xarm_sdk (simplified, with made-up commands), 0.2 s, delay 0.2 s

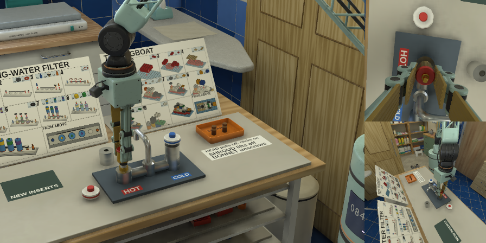R 658 -445 126, 0 0 -100, -1 -100 0, 33. Camera 1171 810 886, -44 -78 -44, -87 49 1
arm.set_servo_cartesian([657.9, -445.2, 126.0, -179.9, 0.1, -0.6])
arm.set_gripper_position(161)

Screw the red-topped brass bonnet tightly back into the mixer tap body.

arm.set_servo_cartesian([657.3, -445.2, 103.7, -180.0, 0.0, -0.6])
arm.set_gripper_position(1)
